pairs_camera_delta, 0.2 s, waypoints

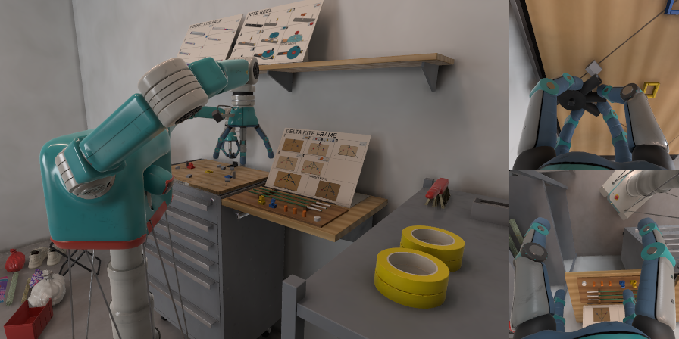R -29 -40 852, 0 97 24, -2 -24 97, 126, tips 0 -73 123, 72 0 123, 0 72 123, -72 0 123. L -131 -81 1725, -1 97 23, 6 23 -97, 29, tips 0 14 122, 28 0 122, 0 -28 122, -14 0 122. Base. Camera 431, 0 -97 -24

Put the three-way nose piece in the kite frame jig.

R: position x=+0 y=+0 z=+0 | L: position x=-4 y=-3 z=+34 rotation rx=+0.4 ry=+0.0 rz=+0.0 grip=-15 thumb thumb_x=+0 thumb_y=-9 thumb_z=-5 index index_x=-15 index_y=+1 index_z=-6 middle middle_x=+1 middle_y=+14 middle_z=-5 ring ring_x=+14 ring_y=+1 ring_z=-8 | base forward=+0 left=+0 turn_left=+0.0
